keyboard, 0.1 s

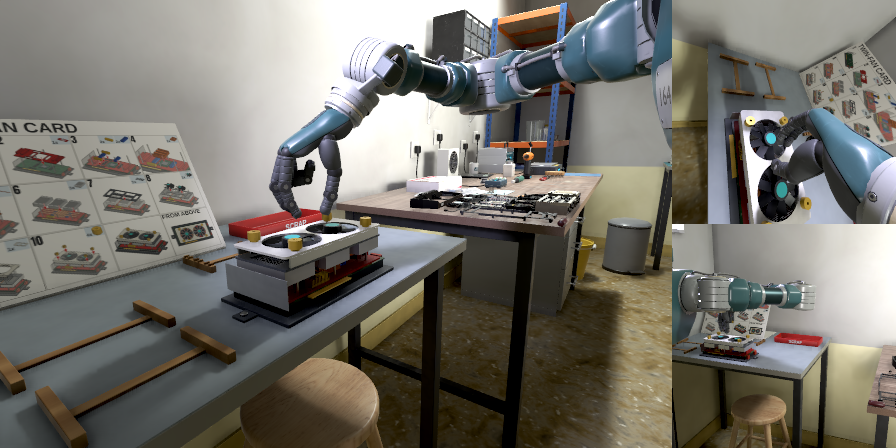R -40 88 517, 0 100 -1, -97 0 -23, 27, tips 15 26 124, 24 68 126, 7 68 125, -10 40 66, -21 39 59. Base. Camera 213, -1 22 98, 100 3 0

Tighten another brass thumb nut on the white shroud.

> d1 w9 q4
